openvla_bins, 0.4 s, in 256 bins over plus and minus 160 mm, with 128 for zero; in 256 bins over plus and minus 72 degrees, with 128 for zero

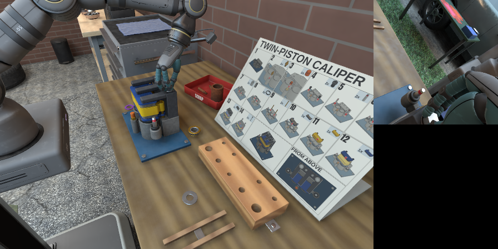R -46 -108 599, 3 79 61, -71 45 -55, 5, tips 5 29 103, 19 41 103, 5 53 106. Base. Camera 457, -3 -79 -62

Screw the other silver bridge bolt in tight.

128 128 128 128 128 128 16 115 100 142 129 133 130 128 147 138 128 128 128
